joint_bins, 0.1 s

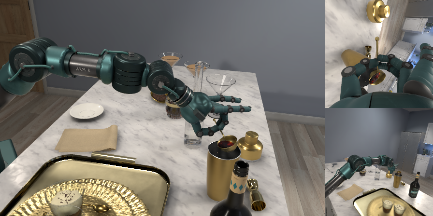R joints 49 42 57 -19 33 -7, 657 -586 194, 66 -35 -67, 61 -26 75, 0, tips 0 -10 129, 35 94 136, 12 5 131, -12 4 130, -35 98 133. Camera 89 -1104 645, 50 73 -46, 83 -55 3

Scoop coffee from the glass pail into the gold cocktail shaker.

130 126 140 125 109 127 0 128 128 128 128 128 128 128 128 128 128 128 128 128 128 128
